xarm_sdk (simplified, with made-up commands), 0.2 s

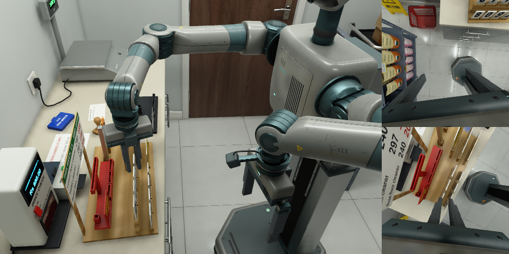R 654 56 217, 0 0 -100, -99 -12 1, 20. L 385 354 284, 0 0 -100, 0 -100 0, 128. Base. Camera 674 746 937, -21 -73 -64, -96 27 1
right.set_servo_cartesian([653.6, 56.1, 217.4, 179.7, -0.1, -83.1])
right.set_gripper_position(133)
left.set_servo_cartesian([385.0, 353.9, 284.5, 179.9, 0.1, 0.1])
left.set_gripper_position(850)
base.move(0.0, 0.0, 0.0)

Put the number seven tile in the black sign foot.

right.set_servo_cartesian([661.3, 67.1, 199.3, 179.7, -0.1, -94.6])
left.set_servo_cartesian([385.1, 354.2, 284.3, 179.9, 0.0, 0.1])
base.move(0.0, 0.1, 0.0)
